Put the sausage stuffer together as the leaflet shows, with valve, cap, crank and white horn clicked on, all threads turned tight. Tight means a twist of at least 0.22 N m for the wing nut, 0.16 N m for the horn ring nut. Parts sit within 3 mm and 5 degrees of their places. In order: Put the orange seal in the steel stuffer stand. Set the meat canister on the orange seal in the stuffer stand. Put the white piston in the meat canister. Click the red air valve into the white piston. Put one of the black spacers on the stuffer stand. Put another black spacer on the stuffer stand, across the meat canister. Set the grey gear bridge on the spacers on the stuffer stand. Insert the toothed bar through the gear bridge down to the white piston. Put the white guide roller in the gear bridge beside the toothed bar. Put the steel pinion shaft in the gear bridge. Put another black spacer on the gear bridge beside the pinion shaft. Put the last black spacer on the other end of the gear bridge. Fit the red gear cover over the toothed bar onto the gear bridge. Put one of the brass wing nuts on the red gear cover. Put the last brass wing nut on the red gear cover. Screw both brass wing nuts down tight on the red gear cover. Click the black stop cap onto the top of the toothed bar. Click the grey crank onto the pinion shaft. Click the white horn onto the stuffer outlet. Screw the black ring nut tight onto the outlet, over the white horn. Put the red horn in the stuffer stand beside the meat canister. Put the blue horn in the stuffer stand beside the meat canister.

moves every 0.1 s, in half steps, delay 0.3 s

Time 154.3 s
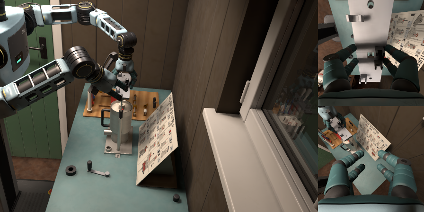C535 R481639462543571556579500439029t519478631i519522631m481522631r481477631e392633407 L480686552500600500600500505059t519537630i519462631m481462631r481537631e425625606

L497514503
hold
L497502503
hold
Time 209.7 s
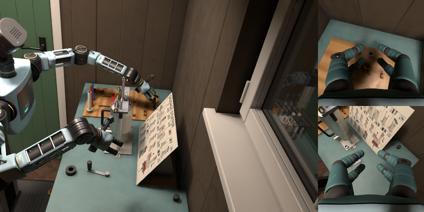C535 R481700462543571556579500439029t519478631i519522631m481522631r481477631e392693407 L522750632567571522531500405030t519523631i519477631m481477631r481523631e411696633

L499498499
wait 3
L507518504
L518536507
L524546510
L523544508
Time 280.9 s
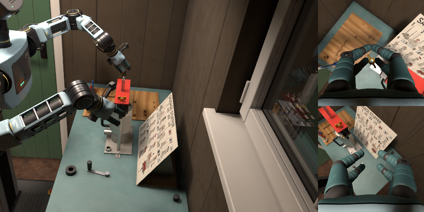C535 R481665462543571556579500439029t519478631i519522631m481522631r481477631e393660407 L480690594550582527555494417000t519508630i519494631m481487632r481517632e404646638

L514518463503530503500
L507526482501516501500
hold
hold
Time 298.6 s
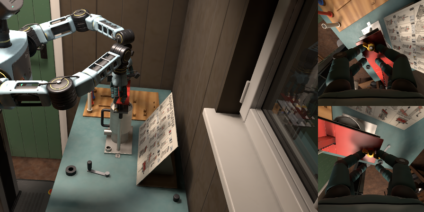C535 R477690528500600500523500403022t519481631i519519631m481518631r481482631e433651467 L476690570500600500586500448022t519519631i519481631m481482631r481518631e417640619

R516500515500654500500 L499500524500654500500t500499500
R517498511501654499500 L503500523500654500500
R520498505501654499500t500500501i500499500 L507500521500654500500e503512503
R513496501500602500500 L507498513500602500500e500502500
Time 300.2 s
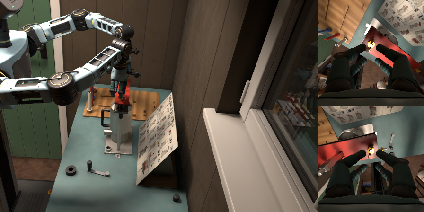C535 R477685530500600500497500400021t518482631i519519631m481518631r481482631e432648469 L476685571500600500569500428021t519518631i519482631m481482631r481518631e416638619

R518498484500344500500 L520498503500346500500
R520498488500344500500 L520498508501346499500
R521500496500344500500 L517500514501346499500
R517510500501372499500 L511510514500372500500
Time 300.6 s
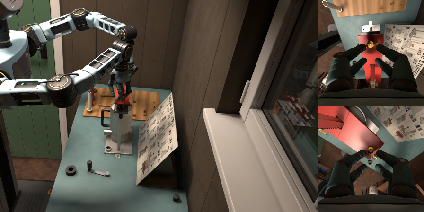C535 R478685526500600500575500434021t518482631i519519631m481518631r481482631e432649467 L480685570499600500600501508021t519518631i519482631m481482631r481518631e417636615

R508524500501420499500 L506524508500418500500
R499530499500490497500 L497530500500488500500
R486526497499562499500 L490526490500562500500
R479516499500616500500 L483516486500616500500
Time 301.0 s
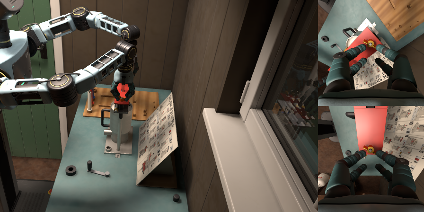C535 R482686525499600500599501515021t518482631i519519631m481518631r481482631e432649469 L483686572500600500559500581021t519518631i519482631m481482631r481518631e418635613

R473508502500642500500 L477508486500644500500e501510507
R473502507500652500500 L474502489500652500500t500500501e499508510
R476502513500654500500i500499500 L474502495499654499500e497508514
R480500517501654501500t500500499 L475500500499654499500
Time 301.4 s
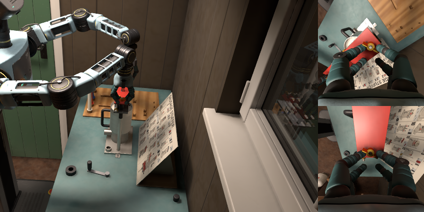C535 R481690525500600500600500498022t518482631i519519631m481518631r481482631e433651467 L482690571500600500571500570021t519519631i519482631m481482631r481518631e418637614

R485500521501654501500 L475500506500654500500
R490500524501656501500 L476500513500654500500
R496500524500656500500 L479500516500654500500
R502500524500656500500 L483500520500654500500
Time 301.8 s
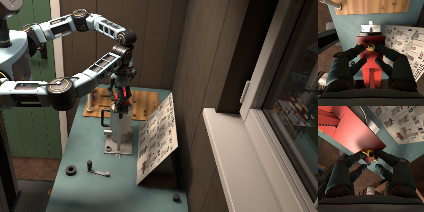C535 R477690526500600500563500422022t518482631i519519631m481518631r481482631e433651466 L478690570500600500599500490021t519519632i519482631m481482631r481518631e418639617

R507500524500654500500t501500500i500499500 L487500521500656500500i500499500e493512518
R512500520500654500500 L493500524500656500500t500499499e493510516
R516500515500654500500i500498500 L499500524500654500500e496512513
R519500513500654500500t501499501 L503500523500654500500e500514508
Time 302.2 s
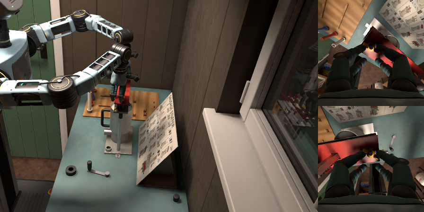C535 R477691530500600500479500402022t518482631i519519631m481518631r481482631e433651469 L475690572500600500555500417021t519519632i519482631m481482631r481518631e416641621

R521500507500654500500 L507500521500654500500e501512504
R517500503500628500500t500500501i500498499 L509500517500628500500t499499500
R508498500500582500500 L504498510500582500500i500501500
R503498500 L501498504
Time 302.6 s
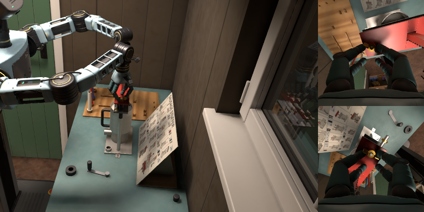C535 R479691534500600500411500455022t519481631i519519631m481518631r481482631e433650474 L475690576500600500470500405022t519519631i519481631m481482631r481518631e415643624

hold
hold
hold
R487496499499450499500t500500499 L491496494500450500500
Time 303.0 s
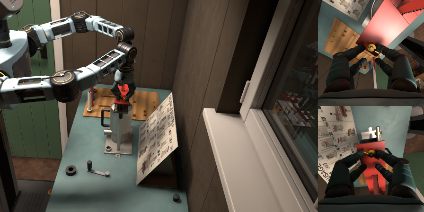C535 R482691534499600500401499510022t519481632i519519631m481518631r481482631e432650477 L476691578500600500423500436022t518519631i519481631m481482631r481518631e415644624

R480490497499400499500 L486490486500400500500t500498499
R473482493500362500500 L486482480500362500500
R474478489500350500500i500499500 L488478475500350500500t501500500
R479476482500348500500i500501500 L493476473500348500500e505476480
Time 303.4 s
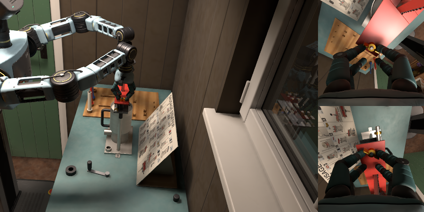C535 R482691534500600500400500506022t519481632i519519631m481518631r481482631e432650477 L476690578500600500426500433022t518519631i519481631m481482631r481518631e415644624

R483478478500346500500 L498478473500346500500e507474476
R486484475500346500500 L505482474500346500500
R490490473500346500500 L511488477500344500500
R497494475500346500500 L514494480500346500500
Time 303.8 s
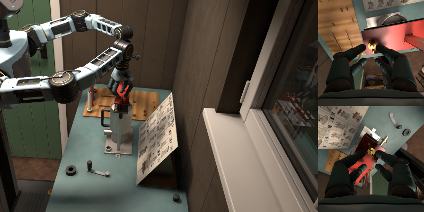C535 R478688533500600500428500431020t519481631i519517631m481518631r481482631e432649473 L474687575500600500498500400021t519518631i519481631m481482631r481518631e415641623

R501498476500346500500 L517496486500346500500
R507498476500346500500 L518498490500346500500
R510500479500346500500 L521500496500346500500e510488470
R514498483500344500500 L521500501500346500500e508486472
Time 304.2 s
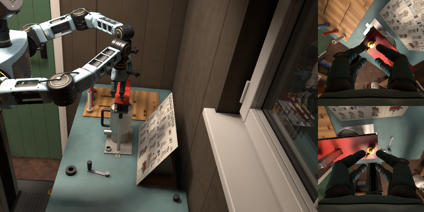C535 R477685529501600500508500400022t519481631i519519631m481518631r481482631e432648469 L476685571500600500577500436021t519518631i519481631m481482631r481518631e416638619

R518500487500344500500 L520498505500346500500
R521500493499346499500 L517498511500344500500
R520504497499354499500 L514502514500352500500
R514516500499394499500 L509516511500394500500
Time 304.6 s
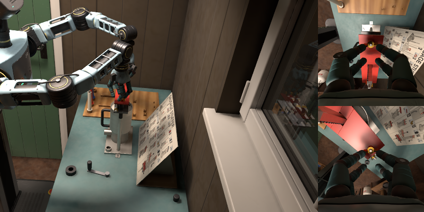C535 R479685526500600501582500443022t519481631i519519631m481518631r481482631e432649467 L480685570500600500598500519021t519518631i519481631m481482631r481518631e417636615

R506528500500450500500 L503528506500452500500
R493530499500528500500 L494530494500528500500
R483522497500592500500 L487522487501592499500
R476512499500632500500 L481512485501632499500
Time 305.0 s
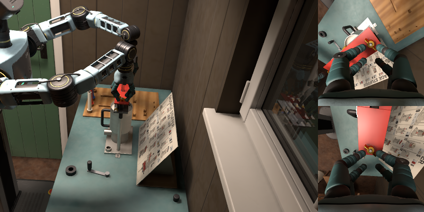C535 R482686525500600500598500521022t519481631i519519631m481518631r481482631e433649469 L483686572500600499553501585021t519518631i519481631m481482631r481518631e418635613

R472504503500648500500 L476504488501650499500
R473500510500652500500t500501500 L473500493500654500500
R479500516500654500500 L473500499500654500500t499500500e496508516
R483500520500656500500 L473500505500654500500e495508517
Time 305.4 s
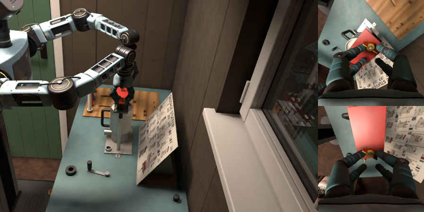C535 R481691525500600500599500488022t519481631i519519631m481518631r481482631e433651467 L482690571500600500578500562021t519518631i519481631m481482631r481518631e418637614

R486500523500656500500 L475500509500654500500e492508520
R493500524500656500500 L478500514500654500500e493512521
R499500524500654500500 L480500517500654500500
R504500524500654500500 L485500521500654500500
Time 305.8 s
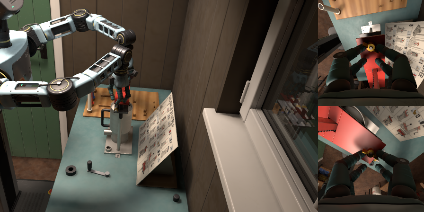C535 R477691527500600500554500416022t519481631i519519631m481518631r481482631e433651467 L478690570500600500598500479021t519519631i519482631m481482631r481518631e417639617

R507500521500654500500t500500501 L489500523500654500500
R513500518500656500500 L496500524500654500500t500499500
R517500514501656499500 L502500524500654500500
R520500508501656499500 L504500521500656500500e501510504
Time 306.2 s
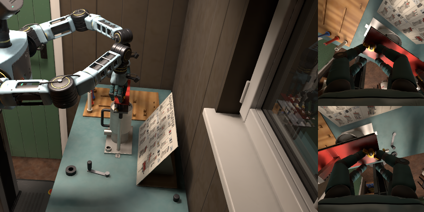C535 R477691531500600500469500405022t519482631i519519631m481518631r481482631e433651470 L475691573500600500545500411022t518519631i519482631m481482631r481518631e416641622

R518498504500638500500i500499500 L507498518500640500500t500498500
R506494500500556500500 L501496507500556500500
R490490499500460500500t500500499i500498500 L494490494500460500500t500498499
R479484493501388499500 L489484483500388500500
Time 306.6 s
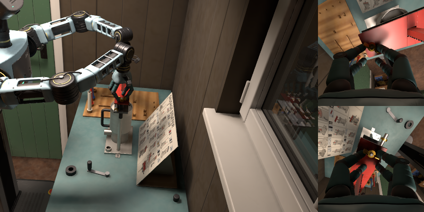C535 R480691534500600500406500465022t518481632i519520631m481518631r481482631e433650475 L475691577500600500459500409022t518519631i519482631m481482631r481518631e415643624

R474478489500356500500 L488476477500358500500
R477476483500348500500 L493474473501348501500e505476477
R481476479499346499500i500501500 L498476473501346501500t500501500e507474473
R487484476500346500500i500501500 L505484474501346501500e508474469
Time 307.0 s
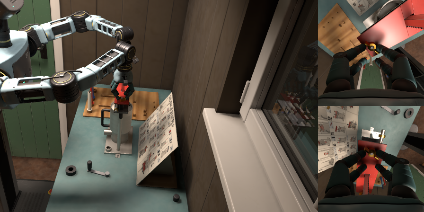C535 R480690534500600500405500468021t519482631i519519631m481518631r481482631e432650475 L475690577500600499456499410020t518518631i519481631m481482631r481518631e415643624

R491490475500346500500 L510490476500346500500e510482470
R495496473500346500500 L514494480500346500500
R501498473500346500500 L518498484500344500500
R507498476500344500500 L521498490500344500500
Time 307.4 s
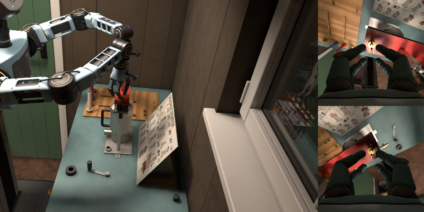C535 R477686531500600500464500407021t519482631i519518631m481518631r481482631e432649471 L475686573499600500541500409020t518518631i519481631m481482631r481518631e415639621

R513498479500346500500 L521498496501346499500
R517498483500346500500 L521498501501346499500
R518500487500346500500 L520498505500346500500
R518500493500344500500 L517500511500346500500e504488482
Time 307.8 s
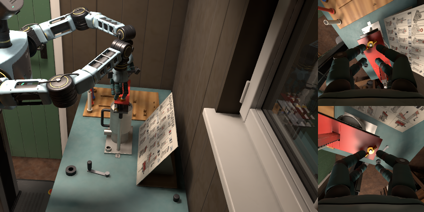C535 R477686527500600500550500413021t519482631i519519631m481518631r481482631e432649467 L478686570499600499597500475021t518518631i519481631m481482631r481518631e417637617

R520504497500352500500 L514504514500354500500
R513516498501394499500 L509516511500396500500
R504528499500450497500 L503528506500450500500
R493530499499528499500 L494530497500528500500
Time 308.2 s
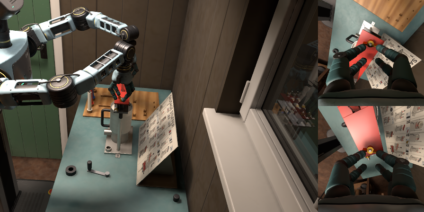C535 R481686525500600500599500484021t519482631i519519631m481518631r481482631e432649468 L482686571500600499580500559021t518518631i519481631m481482631r481518631e418635614

R483522497500592500500 L487522487500592500500
R475512500500632500500 L481510485500632500500
R473504505500650500500 L474504486501648499500
R475502512500654500500 L473502493500652497500t500500501
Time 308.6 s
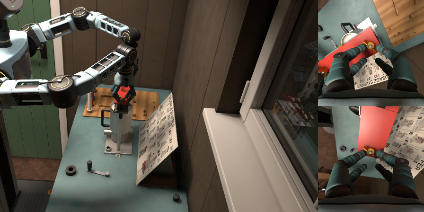C535 R482689525500600500597500523021t519482631i519519631m481518631r481482631e433651468 L483689573500600500552500586021t518518631i519481631m481482631r481518631e418635613

R479500516500654500500i500499500 L473500499499654499500
R483500520500654500500 L473500505500654500500e495508517
R487500521500654500500 L475500509500654500500
R493500524500656500500 L478500514500656500500
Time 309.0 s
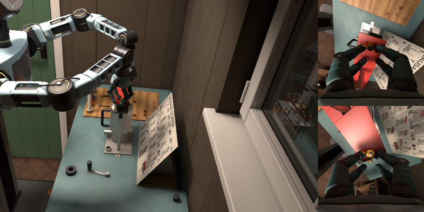C535 R479691525500600500585500447022t518481631i519519631m481518631r481482631e433652466 L480691570500600500597500523022t519519631i519481631m481482631r481518631e418638616

R497500525500656500500t501500501 L482500519500656500500
R504500524500656500500 L485500521500656500500t500499499
R509500523501654499500 L490500524500654500500
R513500518501654499500t500501500 L496500524500654500500e496508513
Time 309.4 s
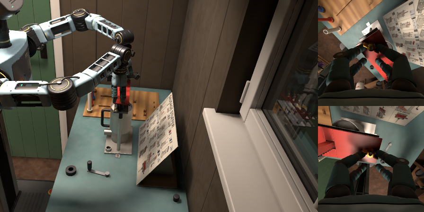C535 R477691529500600500513500401022t518481631i519519631m481518631r481482631e433651468 L476691571500600500579500439021t519519632i519482631m481482631r481518631e416639620

R517500514501654499500 L500500523500654500500
R520500508500656500500 L504500521500654500500
R520500505500646500500 L509500520500646500500
R513498501500606500500 L507500513500606500500
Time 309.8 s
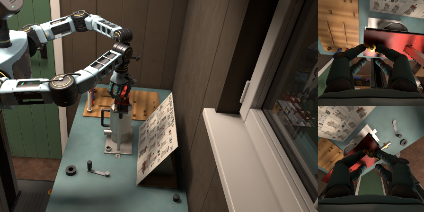C535 R478691533500600500431500428022t519481632i519519631m481518631r481482631e433651473 L474691575500600500502500400021t519519631i519482631m481482631r481518631e415642623

R506498500 Li500500499
L499498501
Rt500500499i500498500
Lt500499500i500501500
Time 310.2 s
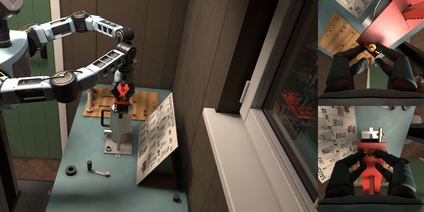C535 R482691534500600500400500502022t519482632i519520631m481518631r481482631e432650477 L476691578500600499429499430022t519519631i519481631m481482631r481518631e415644624

Rt500499499i500498499
R492498500500474500500t500499500 L494496497500474500500i500500501
R484494499500428500500i500497499 L489494492500426500500
R476488496500384500500 L486488483500384500500
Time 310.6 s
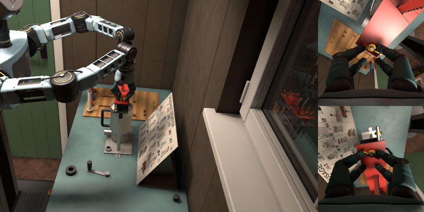C535 R482691534500600500401500511022t519482631i519519632m481518631r481482631e432650477 L476691578500600500423500437022t519519631i519481631m481482631r481518631e415644624

R474480492500358500500i500499500 L486480478500358500500e501478487
R476476485500348500500 L491476475500350500500
R480476480500346500500i500501500 L497474475500346500500
R484480476500346500500 L503478475500346500500t500501500
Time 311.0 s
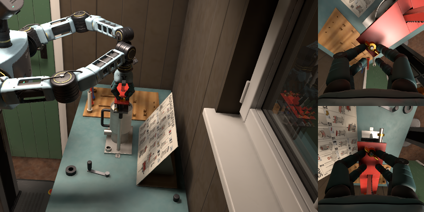C535 R480690534500600500402500479021t519481631i519518631m481518631r481482631e432650476 L475690578500600499447499415021t519518631i519481631m481482631r481518631e415643624

R488486475500346500500 L507486476501344501500
R494492475500346500500 L513492479501344501500
R498496473500346500500 L515496481500346500500e511484469
R504498476500344500500 L518498487500346500500e510484470
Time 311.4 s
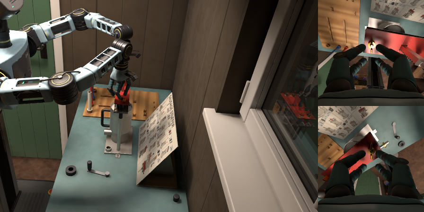C535 R477687532500600500454500411021t519481631i519518631m481518631r481482631e432649472 L475686574500600499531499405021t519518631i519481631m481482631r481518631e415639622

R508500477500346500500 L521498493500346500500e508486472
R513500481500346500500 L521498498500346500500e510490473
R518500484500346500500 L521500504500346500500e508490474
R520500488500344500500 L520500508500346500500
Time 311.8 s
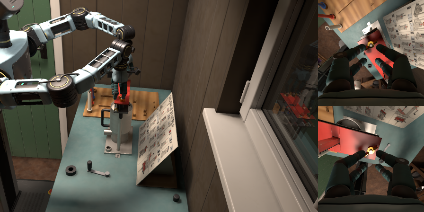C535 R477686528500600500540500408021t519481631i519518631m481518631r481482631e432649468 L477686571500600500593500464022t519519631i519481631m481482631r481518631e417637617

R521500496500344500500 L517500514501346499500
R516508498499372499500 L511508511501372499500
R508522500499420499500 L506522508500418500500
R499530499501490499500 L497530500500490500500
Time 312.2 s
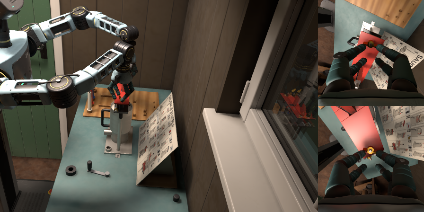C535 R480686525500600500596500473021t519481631i519518631m481518631r481482631e433649468 L481686571500600499587501550022t519519631i519481631m481482631r481518631e417635614

R487528499501562499500 L490526493500562500500
R479518499500614500500 L483518486500616500500
R475508500500642500500 L479506485500642500500
R473500507500652500500 L474502489500652500500
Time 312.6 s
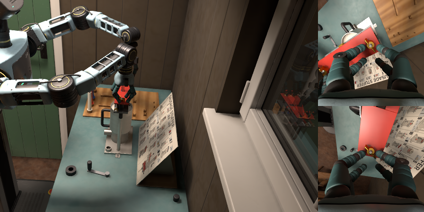C535 R482689525500600500596500527021t519481631i519518631m481518631r481482631e433650469 L483689573500600500549500587022t519519631i519481631m481482631r481518631e418635613

R476500513500654500500t500501500 L473500496500654500500
R480500517500656500500 L473500502499654499500t500499500i500501499e495510520
R485500521500654500500 L473500507500654500500e492506520
R490500524501656501500 L475500512500654500500
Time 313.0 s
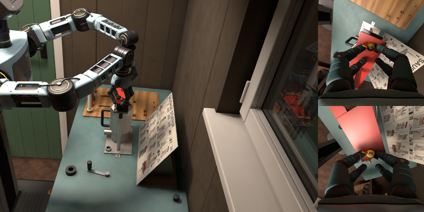C535 R479691525500600500590500457022t518481631i519518631m481518631r481482631e433652466 L481691570500600500594500534022t519519631i519481631m481482631r481518631e418637615

R495500526501654501500 L479500516500654500500
R502500524500656500500i500500501 L483500520500654500500
R506500523500654500500 L489500523500656500500
R512500520500654500500 L493500524500656500500
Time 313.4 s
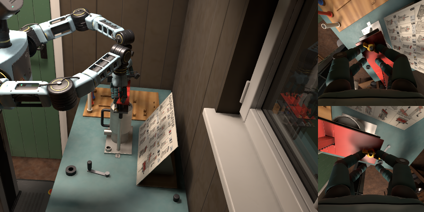C535 R477691528500600500523500403022t518481631i519519631m481518631r481482631e433652468 L476691571500600500586500448021t519519631i519482631m481482631r481518631e417639619

R514500517500654500500t501500501i500499500 L499500524500654500500
R519500513500654500500 L503500523500654500500e497510509
R520500508500656500500 L507500521500654500500t499499500i500500501e500506503
R511498503500602500500i500498499 L506496514500602500500e500502500
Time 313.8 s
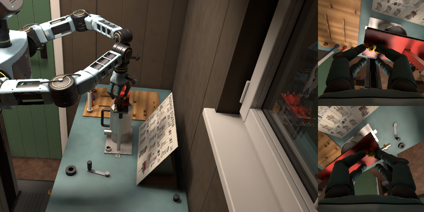C535 R478691532500600500439500421022t518482631i519520632m481518631r481482631e433651472 L474691574500600500513500401021t519519631i519482631m481482631r481518631e415642623

R497494500501508499500 L497492500500508500500
R484486496500420497500t500500499 L490488487500420500500
R477478492500368497500i500498499 L487480479500368500500
R476476485499350499500 L490476476500350500500
